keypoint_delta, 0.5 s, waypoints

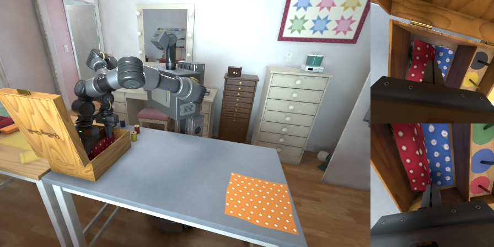R -398 495 882, -1 100 -4, -97 0 26, 2. L -442 495 717, -5 98 -17, -97 0 26, 2. Base. Camera 590, 1 42 91, 100 -3 0

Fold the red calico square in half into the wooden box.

R478525506495500502503500499 L477526506504500500496500502 B500500500
